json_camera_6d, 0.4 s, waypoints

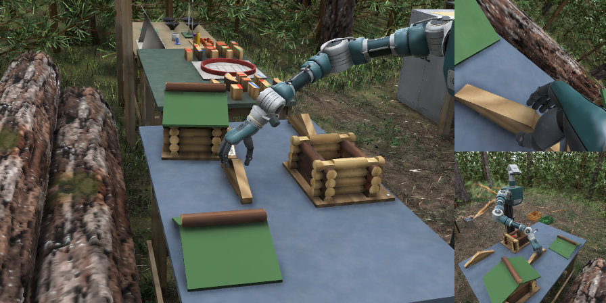R 31 35 1673, -4 91 41, -97 6 -23, 50, tips 15 14 125, 21 79 126, 4 79 126, -12 79 122, -27 82 110. Base. Camera 789, 4 -91 -41
{"arm": {"position": [0.031, 0.035, 1.673], "rotation": [0.234, 0.408, -0.882, -0.971, 0.059, -0.231], "gripper": 0.050, "thumb": [0.015, 0.014, 0.125], "index": [0.021, 0.079, 0.126], "middle": [0.004, 0.079, 0.126], "ring": [-0.012, 0.079, 0.122], "little": [-0.027, 0.082, 0.110]}, "base": [0.000, 0.000, 0.000]}

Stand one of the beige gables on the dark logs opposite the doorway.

{"arm": {"position": [0.030, 0.052, 1.681], "rotation": [0.248, 0.405, -0.880, -0.967, 0.056, -0.247], "gripper": 0.037, "thumb": [0.015, 0.023, 0.125], "index": [0.021, 0.070, 0.126], "middle": [0.004, 0.069, 0.126], "ring": [-0.012, 0.071, 0.122], "little": [-0.027, 0.076, 0.110]}, "base": [-0.001, -0.001, 0.000]}
